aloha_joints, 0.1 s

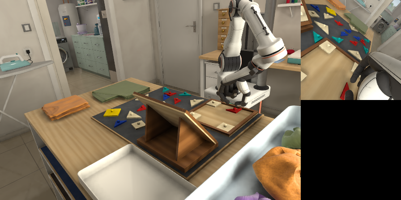R joints -49 17 101 -61 109 105, 433 268 52, 0 1 -100, 9 -100 -1, 11, tips 24 43 155, 25 90 156, 9 61 105, -14 57 94, -31 56 83. Torso joints 372. Base. Camera 1250 775 510, -53 -75 -40, -79 61 -10
[-0.861, 0.294, 1.755, -1.057, 1.909, 1.830, 0.08, 0.024, 0.043, 0.155, 0.025, 0.090, 0.156, 0.009, 0.061, 0.105, -0.014, 0.057, 0.094, -0.031, 0.056, 0.083, 0.372, 0.000, 0.000, 0.000]

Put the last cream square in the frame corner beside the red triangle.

[-0.805, 0.275, 1.767, -1.087, 1.828, 1.739, 0.08, 0.025, 0.044, 0.155, 0.025, 0.090, 0.156, 0.009, 0.062, 0.105, -0.014, 0.057, 0.094, -0.030, 0.055, 0.084, 0.372, 0.000, 0.000, 0.000]
